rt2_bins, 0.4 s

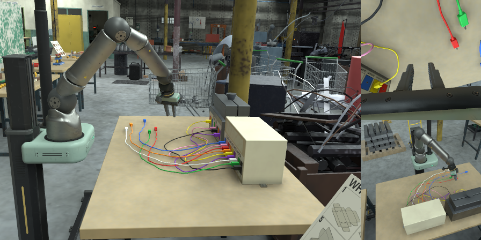R 519 245 107, 19 34 -92, -88 47 -1, 28. Base. Camera 408 -1395 533, 9 96 -27, 100 -9 3

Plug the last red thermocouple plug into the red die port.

0 84 156 107 128 128 191 191 128 128 128
